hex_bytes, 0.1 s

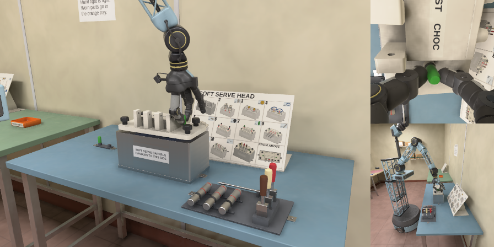R -13 268 1066, 6 99 15, 49 -16 85, 11, tips 0 -17 175, 30 95 176, 0 17 178, -30 95 176. Base. Camera 486, -1 26 96, 100 3 0

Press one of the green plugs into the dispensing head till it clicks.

8007FD80E800800800FFF8008477D38008008008007987B2800800800800800800
